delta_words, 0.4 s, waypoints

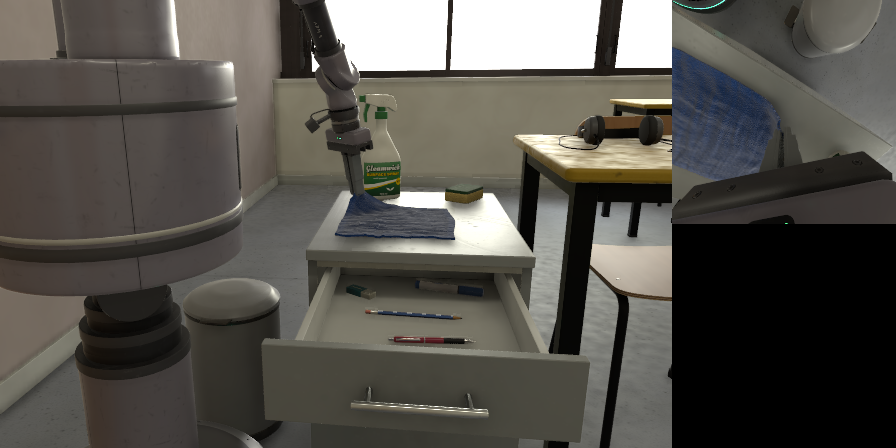R 46 260 1263, 16 98 12, -59 0 80, 4. Camera 430, 0 26 96, 100 1 0

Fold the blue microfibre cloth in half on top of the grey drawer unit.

R right 39 up 39 near 65 tipnear 2 cw 20 tipleft 3 open 1
